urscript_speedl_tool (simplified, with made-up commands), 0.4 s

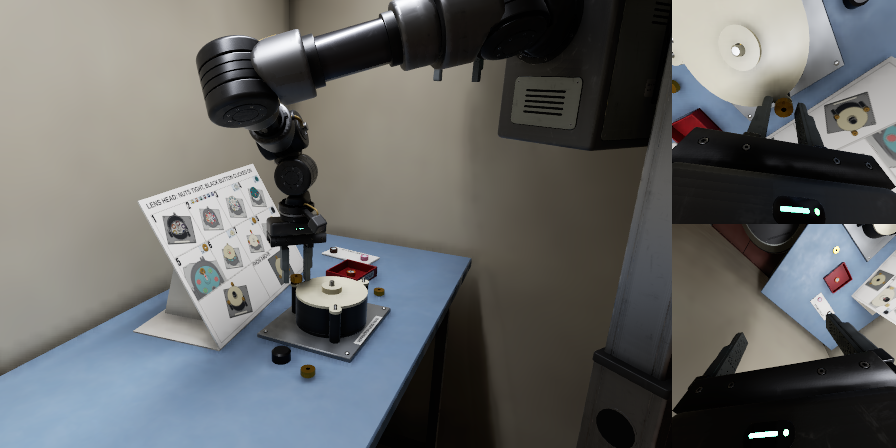R 289 -9 1198, 0 100 0, -88 0 -48, 110. L -72 386 904, 0 100 0, -95 0 -32, 33. Base. Camera 479, 1 29 96, 100 -2 0

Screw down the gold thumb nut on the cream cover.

right: speedl(in_tool([0.000, 0.000, 0.000, 0.00, 0.00, 0.00]), a=5)
right: rq_move(0)
left: speedl(in_tool([-0.001, -0.002, 0.001, 0.00, 0.00, -1.40]), a=5)
left: rq_move(255)
set_base([0.000, 0.000, 0.000])
